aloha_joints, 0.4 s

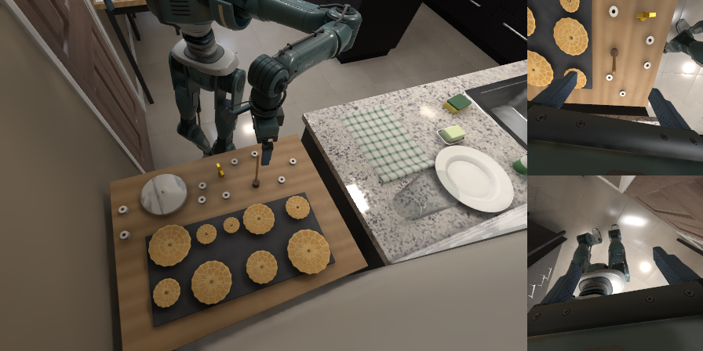R joints -15 134 55 138 -39 77 -110, 236 -170 363, 0 0 -100, 0 -100 0, 110. L joints 132 85 -125 102 95 -95 144, 384 470 251, 1 -1 -100, -79 -61 0, 110. Torso joints 492. Base. Camera 732 614 758, -45 -16 -88, -45 89 7
[2.302, 1.488, -2.182, 1.785, 1.655, -1.666, 2.508, 1.00, -0.263, 2.331, 0.958, 2.414, -0.681, 1.353, -1.921, 1.00, 0.492, 0.000, 0.000, 0.000]

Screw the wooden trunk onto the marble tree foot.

[2.302, 1.487, -2.183, 1.785, 1.655, -1.663, 2.509, 1.00, -0.265, 2.331, 0.956, 2.412, -0.684, 1.353, -1.923, 1.00, 0.492, 0.008, -0.005, -0.025]
